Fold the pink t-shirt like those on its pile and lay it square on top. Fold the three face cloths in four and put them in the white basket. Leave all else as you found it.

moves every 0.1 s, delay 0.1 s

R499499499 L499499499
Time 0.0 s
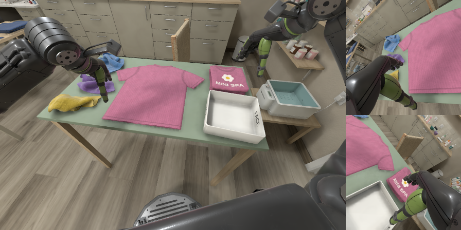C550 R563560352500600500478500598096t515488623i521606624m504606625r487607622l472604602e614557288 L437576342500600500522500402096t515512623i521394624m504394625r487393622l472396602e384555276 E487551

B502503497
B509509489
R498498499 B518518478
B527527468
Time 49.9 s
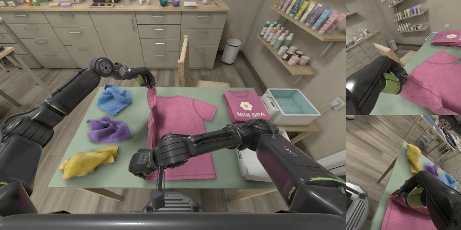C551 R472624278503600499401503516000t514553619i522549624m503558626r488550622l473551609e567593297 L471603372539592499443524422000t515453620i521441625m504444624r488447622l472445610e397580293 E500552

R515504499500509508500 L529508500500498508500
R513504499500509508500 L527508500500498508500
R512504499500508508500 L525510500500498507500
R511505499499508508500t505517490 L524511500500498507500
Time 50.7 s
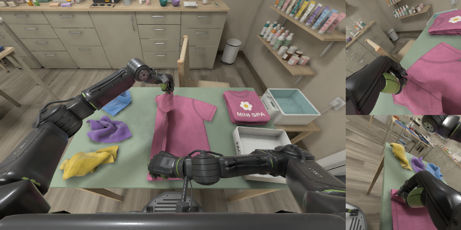C551 R481629279477597499412479542000t514553619i522549624m503558626r488550622l473551609e589603278 L493614372516599500444509418000t515453620i521441625m504444624r488447622l472445610e415579303 E500552

R507508499498507507500 L516518500500498506500
R506509499498507507500 L514520500500498506500
R505508499498506507500 L513521499500498505500e518502504
R504507499498506506500 L510519499501499504500
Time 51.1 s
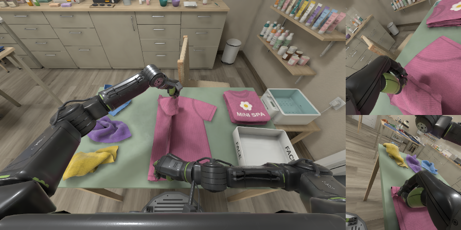C551 R484632279467594500418472550000t514553619i522549624m503558626r488550622l473551609e596605267 L499622373507600500446504416000t515453620i521441625m504444624r488447622l472445610e424581305 E500552

R503506500498505504500 L507515500501499504500
R502505499499503503500 L505512499
R501503499500502502500 L503508499500499501500
R500501499500501501500 L501504499
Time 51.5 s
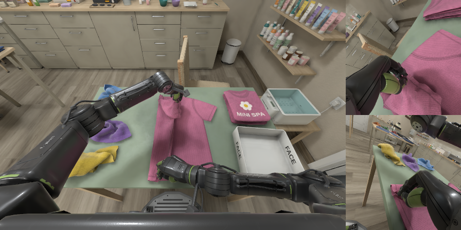C551 R485636279459591500426466558000t514553619i522549624m503558626r488550622l473551609e600606260 L503630373501600500447501415000t515453620i521441625m504444624r488447622l472445610e429582306 E500552

hold
hold
hold
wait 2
R498499499 L498499499
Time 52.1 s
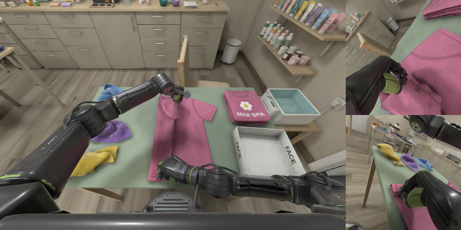C551 R485636279458591500426466558000t514553619i522549624m503558626r488550622l473551609e600607259 L504632373500600500448501415000t515453620i521441625m504444624r488447622l472445610e430582306 E500552

hold
R498499499
hold
hold
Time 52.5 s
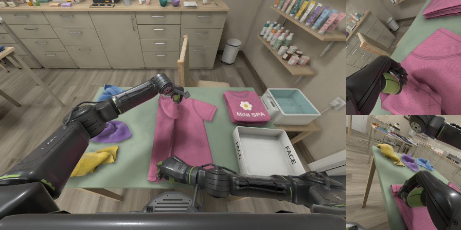C551 R485636279458591500426466558000t514553619i522549624m503558626r488550622l473551609e600607259 L503632373500600500448501415000t515453620i521441625m504444624r488447622l472445610e430583305 E500552

hold
R498498499500499499500 L497494499
R497496498501498497500 L494488499500501498500
R495494498501496495500 L490482499500501496500
R493492499502495493500 L486478499500501495500
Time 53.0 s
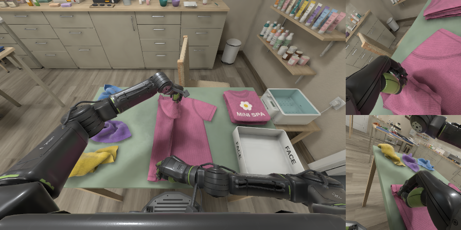C551 R484635279460592500425467557000t514553619i522549624m503558626r488550622l473551609e598607260 L502630373501600500447501415000t515453620i521441625m504444624r488447622l472445610e428582305 E500552

R491491500502494492500e483495529 L482475499500501495500
R490491499502493491500 L480475499500502494500
R490491499503492491500 L478477499500502494500
R489492498503492491500 L477479498500502494500
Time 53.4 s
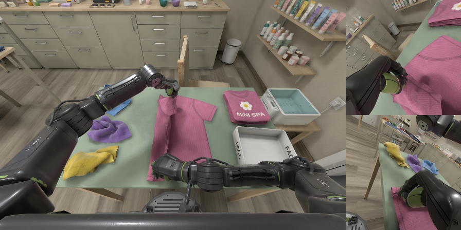C551 R481632279471596500417475549000t514553619i522549624m503558626r488550622l473551609e592606272 L496620373509600500446505416000t515453620i521441625m504444624r488447622l472445610e419580304 E500552

R489492499502493491500 L476481498500502493500
R489493499501493492500 L475483498500502492500
R489493499501492493500 L472485498500503491500
R488493498501492493500 L470486498500503490500
